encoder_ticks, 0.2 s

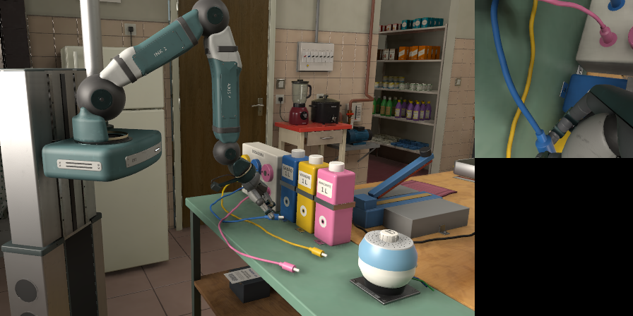R joints -32 48 131 -39 -69, 461 216 61, 60 -29 -74, 12 95 -27, 3, tips 15 35 124, 15 62 125, 7 45 63. Torso joints 787. Base. Camera 605 -914 488, -21 95 -22, 98 22 1
1689,2593,3536,1601,1258,3,15,35,124,15,62,125,7,45,63,787,0,0,2048

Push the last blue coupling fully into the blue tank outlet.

1636,2577,3514,1676,1163,0,18,59,113,20,37,114,7,45,63,787,0,0,2048
